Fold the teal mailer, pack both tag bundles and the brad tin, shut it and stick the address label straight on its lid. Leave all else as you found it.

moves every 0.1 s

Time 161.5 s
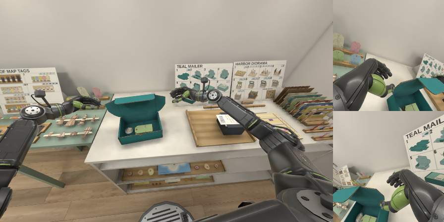C544 R512597380409540488487500599055t515512624i521582625m504582625r488583622l472585609e601589299 L408597361589540521523500403022t515472624i521435626m504434626r487434621l472432610e387591254

hold
hold
R499499498
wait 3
Lt500501501i500497501m500501499
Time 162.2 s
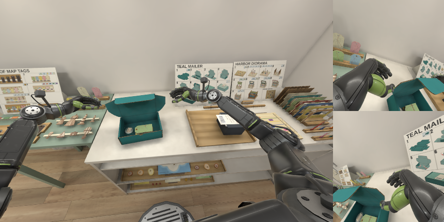C544 R511597380409540488487500599055t515512624i521582625m504582625r488583622l472585609e601589299 L408597361589540521523500403022t515472624i521435626m504434625r487434621l472432610e387591254

Lt500510502i499486502m501511492r500506497l501502499
Lt500525502i497472501m501519476r502521483l504515493
Lt500534499i495467498m502521463r502525465l507527477
Lt501529496i497475496m500510463r501517453l506525460
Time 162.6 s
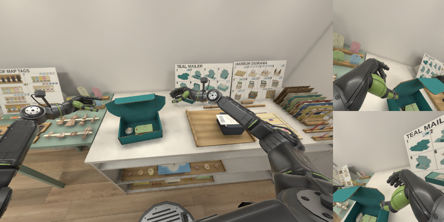C544 R511597380409540488487500599055t515512624i521582625m504582625r488583622l472585609e601589299 L408597361589540521523500403050t514496627i519407627m505455600r489456601l477450600e387591254

Lm501501479r500504466l502511461
Li498496498m501500491r500499484
Lm501500495r501499496l500499493
Li499498499r501500498l501500498
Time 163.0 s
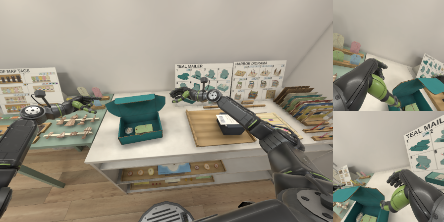C544 R511597380409540488487500599055t515512624i521582625m504582625r488583622l472585609e601589299 L408597361589540521523500403070t515512623i515398625m506457576r490460567l479461561e387591254

Ll500500498
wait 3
Rt500496501i500505501m500493497r500497500
Rt500488501i498513501m500474485r500480493l501489500
Rt500482500i496519500m501465466r501463475l505466490
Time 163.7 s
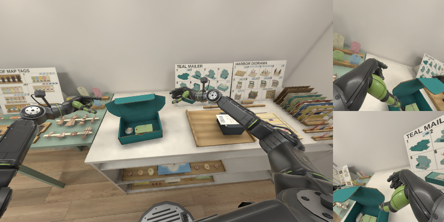C544 R511597380409540488487500599059t515503625i520592626m504562615r488568617l473577610e601589299 L408597361589540521523500403070t515512623i515398625m506457574r490460566l478461560e387591254

Rt500482498i495517498m502475460r502465456l507456469
Rt500488498m502489468r499482459l504470455
Rr501495474l501490465
Rm500499494r501499493l500500482
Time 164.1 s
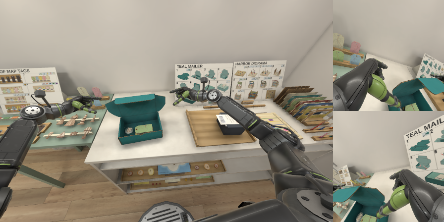C544 R511597380409540488487500599071t515488623i515604624m506544576r489540570l478538564e601589299 L408597361589540521523500403070t515512623i515398625m506457574r490460566l478461560e387591254

Rr501500498
Rm500500499r501500498l501500498
Rr500501497l501501499
Rr500500498
Rr500500498
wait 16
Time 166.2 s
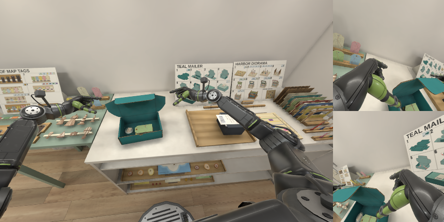C544 R511597380409540488487500599071t515488623i515604624m506544575r490540566l479539560e601589299 L408597361589540521523500403071t515512623i515396624m506457574r490460566l478461560e387591254

hold
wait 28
R491498502500498501500t500505501i500495501 L509499497500497500500t500489502i500505501
R481499505500496501500t500512501i500488501 L518499495500495499500t500482502i500512501
R475499501t500514501i500489500 L523499497i500511500
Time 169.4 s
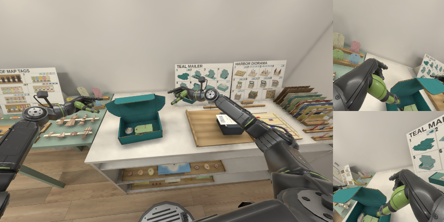C544 R509597381409540486485500599065t515491624i515599626m506544575r490540566l479539560e597590301 L410597361588540524526500403062t515506624i515401626m506457574r490460566l478461560e386593251

R475499496t500513500i500493499 L524499502t500489500i500508499
R476498494t500512500i500491499 L525499504t500489499i500509499
R480498494t500513500i500488500 L522499503t500488500i500512500e502499505
R488499495t500512500i500488500 L514498502t500488500i500512500
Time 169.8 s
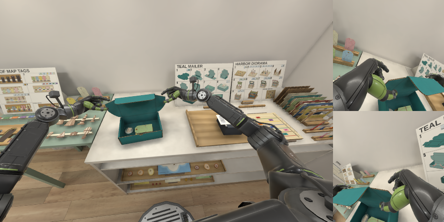C544 R497597379409540485483500599038t515510624i515583625m506544575r490540566l479539560e593590304 L422597362588540525527500404035t515487624i515417625m506457574r490460566l478461560e387594252

Rt500511500i500488500 Lt500490500i500512500
R500499499t500509500i500490500 Lt500496500i500507500
Rt500507500i500495500 Lt500496499i500507499m500500499l501500499
Rt500502500i500497500 Lt500498500i500504500m500499500l501500500
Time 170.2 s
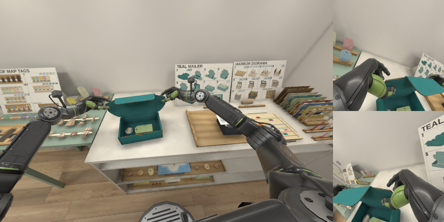C544 R496597379409540485484500599019t515523624i516570625m506544574r490540566l479539560e593590304 L423597362588539525527500404020t515478624i515429625m507457574r490460566l479461559e387593252

Rt500499500 Lt500496499i500505499
R501499499500499500500t501506498i501491498m500500499r500500499l500500499 Lt501485497i502515497m500500498r500499498l500499498
Rt500505500i499495500m500499500r500499500l500499500 Lt500496499i500504499m499500500r500499500l500499500
Rm500499500 Lt499500501i499499501m500500501r500500501l500500501
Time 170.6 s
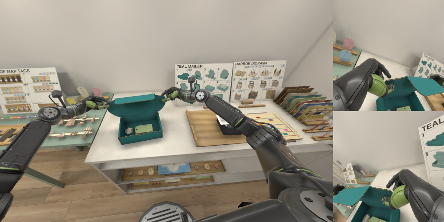C544 R496597379410540484483500598012t516527624i516564625m506543574r490540566l479539559e592590304 L423597362588539525527500404004t516468622i517440623m506456573r490460565l479460558e387593252

Rt499501501i499498501m500500501 Lt499502502i499497502
Rt500503500i501495500m500501500r500501500l500501500
Rt500505500i501494500 Lt500496500i500503500
R500498499t500505500i501494500 Lt500495500i500504500
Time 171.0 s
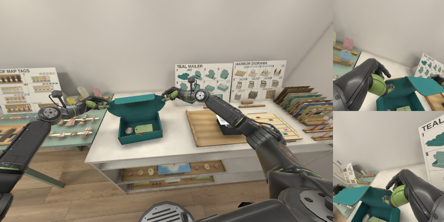C544 R496597379410540484483500598007t515530624i516560626m506544574r490540566l479539559e592590304 L423597362588539525527500404008t515469624i516437625m507456574r490460566l479461560e387593252

Rt500504500i500495500 Lt500495500i500504500
Rt500504500i500494500 Lt500496500i500504500
Rt500504500i501494500 Lt500496500i501504500
Rt500505500 Lt500496500i501504500
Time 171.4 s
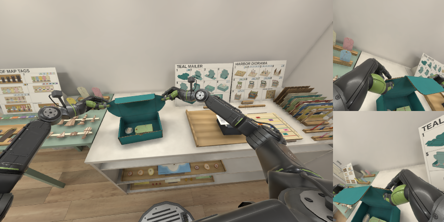C544 R496597379410540484483500598000t515535624i516554626m506544574r490541566l479539559e592590305 L423597362588539525527500404000t515464624i516442625m507456574r490460566l479461560e387593252

Rt500505500 Lt500496500i501504500
Rt500502500i500497499 Lt499500500i500504500
Rt501515494i503482493m500500499r500500498l500500499 Lt500501500i500504500
Rt503529486i506468483m500500497r500500497l500500497 Lt501489496i501510496m500500499r500500499l500500499
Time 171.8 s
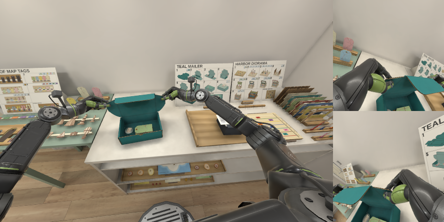C544 R496597379410540484483500598000t515538625i517551626m506544574r490541566l479539559e592590305 L423597362588539525527500404000t515463625i516446626m507456574r490460566l479461560e387593252

Rt505538477i509460473r500500497l501500497 Lt503472488i504523488m500500497r500500497l500500497
Ri509461474m500500497r500500497 Lt505460478i507533478l501500497
Rt506538478m500500497r500500497l501501498 Lt506461478i508534477m500500497r500500497
Rm500500497r500500497l500500498 Li507535476m500500497r500500497l501499497
